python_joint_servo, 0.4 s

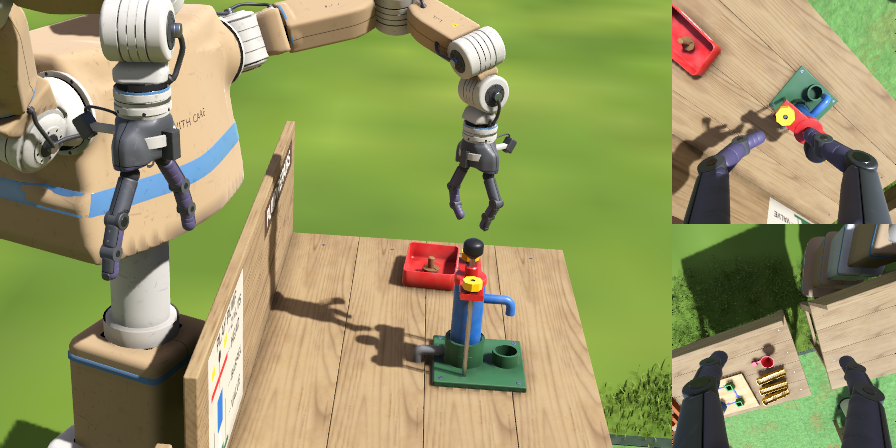R joints -16 146 23 89 -85 53 23, 343 -437 529, 3 0 -100, 0 100 0, 126, tips 0 -74 146, 0 74 147. L joints 111 44 -125 81 -72 17 -80, 435 410 270, 0 0 -100, 90 -43 0, 44, tips 0 31 146, 0 -29 146. Torso joints 624. Base. Camera 1000 -1351 1034, -39 83 -40, 90 44 3
right.servo_j([-0.274, 2.555, 0.404, 1.551, -1.475, 0.920, 0.400])
right.gripper.move(0.126)
right.move_thumb(0.000, -0.074, 0.146)
right.move_index(0.000, 0.074, 0.147)
left.servo_j([1.938, 0.770, -2.181, 1.421, -1.255, 0.305, -1.397])
left.gripper.move(0.044)
left.move_thumb(0.000, 0.031, 0.146)
left.move_index(0.000, -0.029, 0.146)
torso.move(0.624)
base.move(0.000, 0.000, 0.000)

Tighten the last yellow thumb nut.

right.servo_j([-0.274, 2.549, 0.407, 1.558, -1.471, 0.914, 0.408])
left.servo_j([2.238, 0.890, -2.239, 1.764, -1.371, 0.367, -1.244])
left.gripper.move(0.070)
left.move_thumb(0.000, 0.044, 0.146)
left.move_index(0.000, -0.043, 0.146)
torso.move(0.626)
